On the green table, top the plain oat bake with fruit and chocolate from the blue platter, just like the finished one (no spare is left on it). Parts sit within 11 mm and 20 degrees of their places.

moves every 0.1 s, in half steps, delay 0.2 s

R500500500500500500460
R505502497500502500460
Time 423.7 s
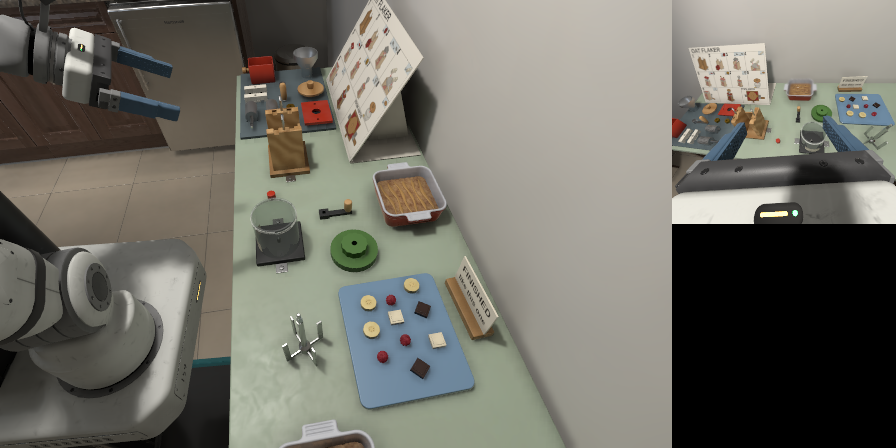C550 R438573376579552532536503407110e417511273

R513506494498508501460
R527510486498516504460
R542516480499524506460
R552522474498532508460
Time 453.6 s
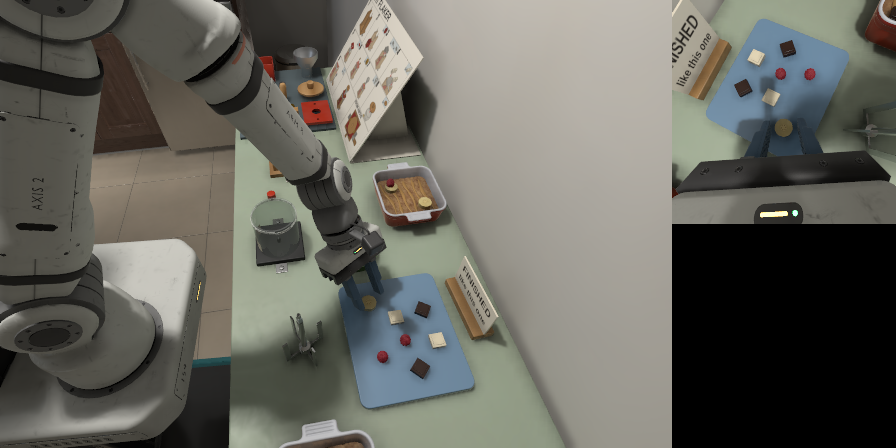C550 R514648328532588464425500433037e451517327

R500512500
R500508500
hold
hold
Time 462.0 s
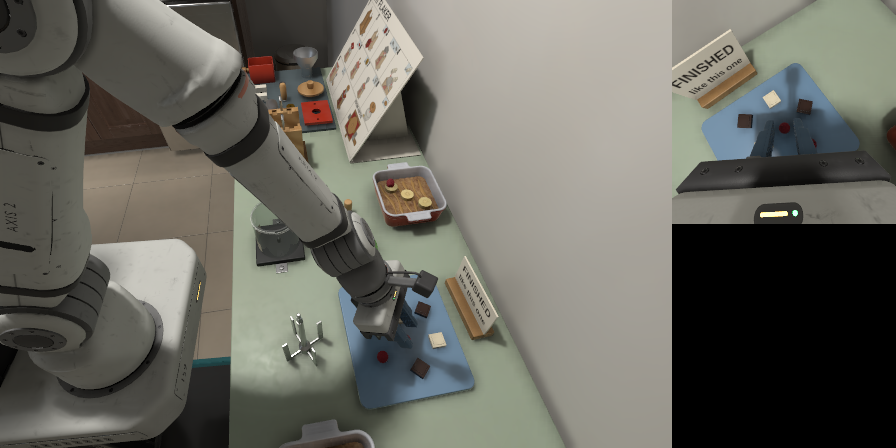C550 R530647311547587484467500406027e453516313

R501520502
R500510500
R500504500
hold
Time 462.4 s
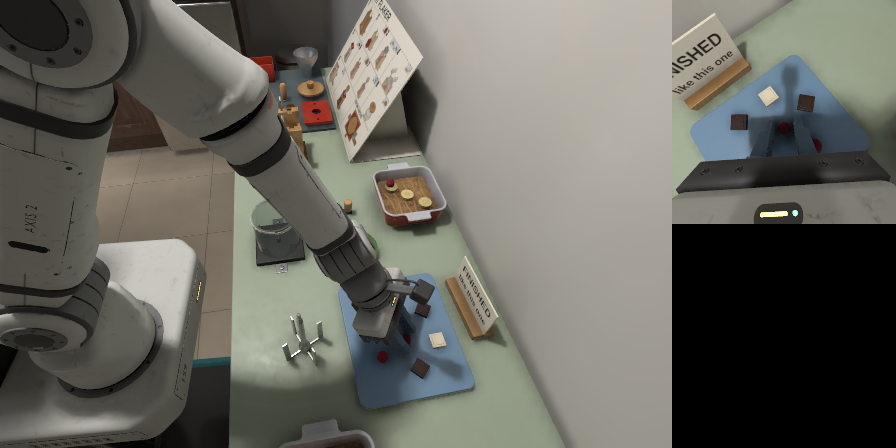C550 R530652311546587482464500407027e458519314

hold
R500500500500500500491
hold
hold
hold
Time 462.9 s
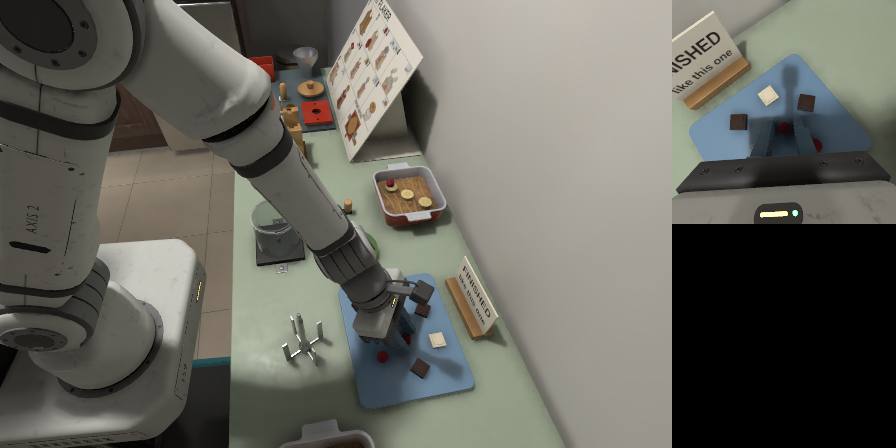C550 R530653311546587482464500407023e458519314

hold
hold
R500486500
R499470503
R504448519500496500500
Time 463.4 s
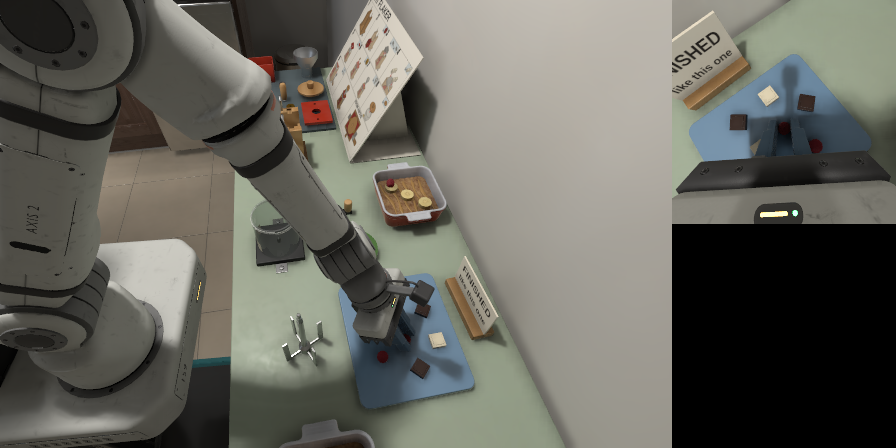C550 R530652311546587482464500407018e457519314

R510438542500490500500
R517448571500484500500
R523468596500480500500
R526484608500478500500
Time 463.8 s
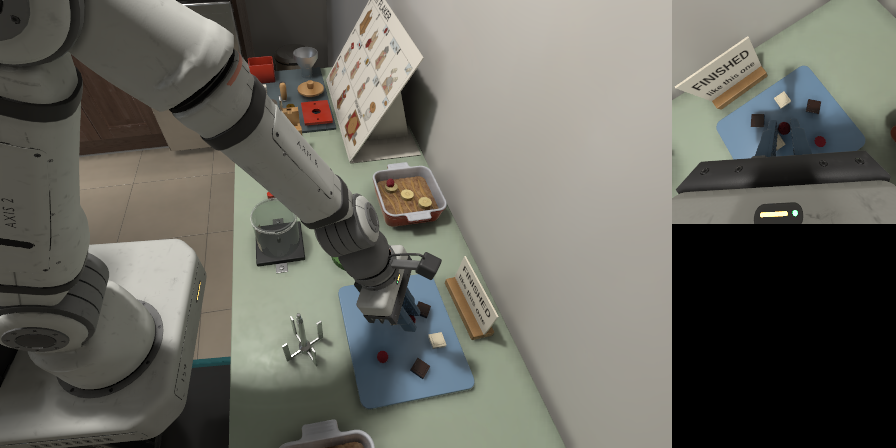C550 R531641317547587484468500405018e451515315

R527492610501478497500
R526494608501478497500
R526494608502478499500
R527496610500480500500
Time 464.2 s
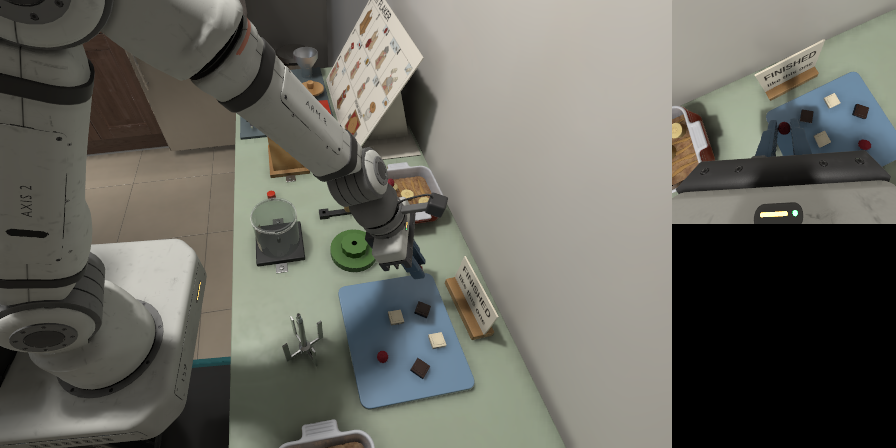C550 R537638340550586492484500401018e450516322

R529496609500482500500
R528496607502482499500
R527496606502482499500
R523498601502484499500
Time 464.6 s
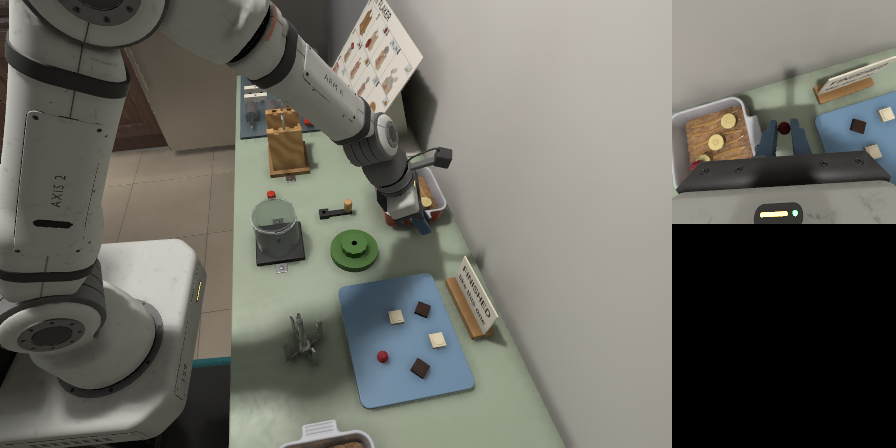C550 R544637367551586500500500400018e455521334

R521502590502486499500
R515508560
R509510530502496499500
R504508512
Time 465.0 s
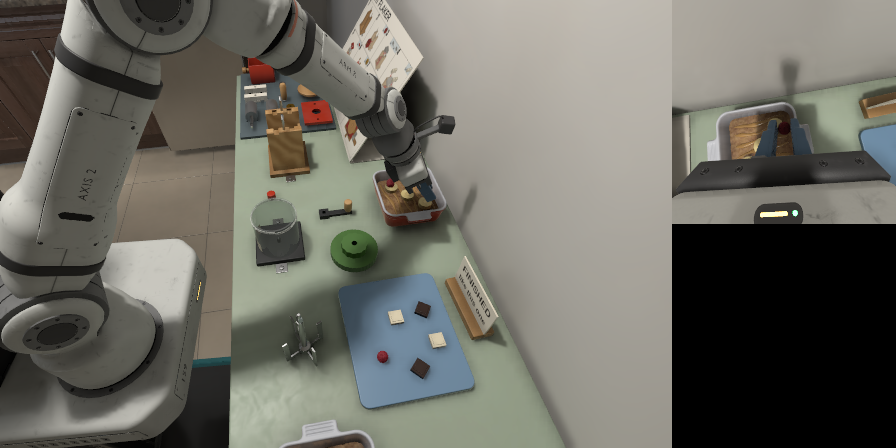C550 R548638386551586505509500400018e459527342

R501502504
hold
R500500500
hold
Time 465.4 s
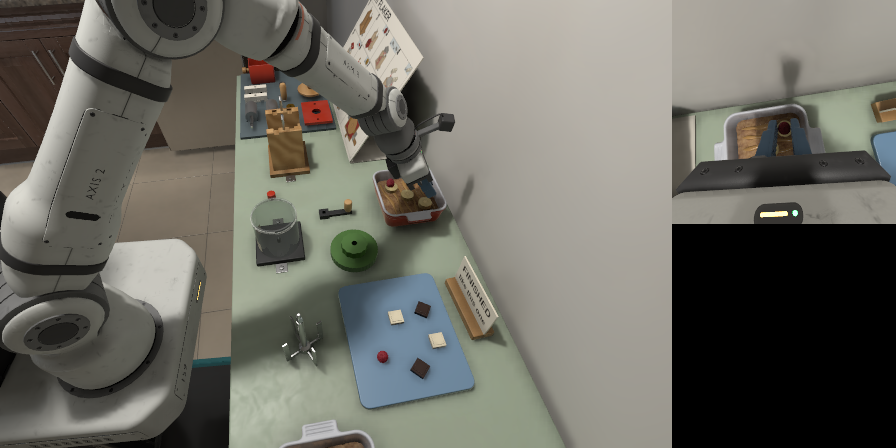C550 R549639388551586506510500401018e460528343

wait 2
R502506499
R502512499
R503522501
R500526500
R500522500499500498500
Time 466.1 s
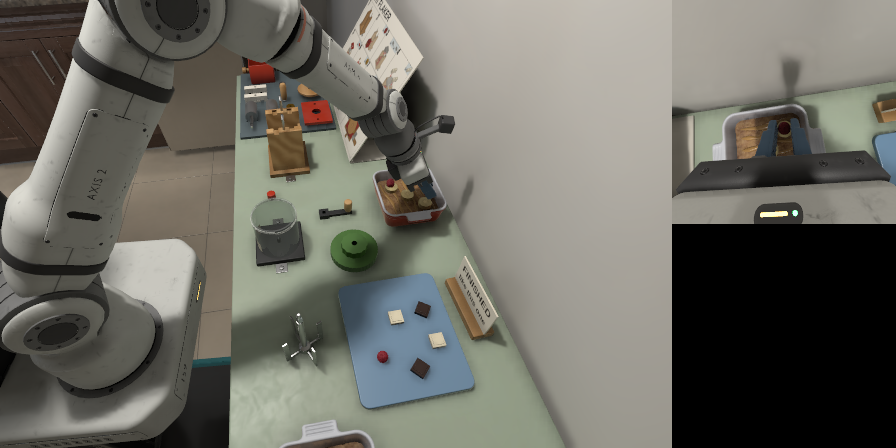C550 R549641388551586506510500401018e461529344

R500514500
R500508500
R500504500
hold
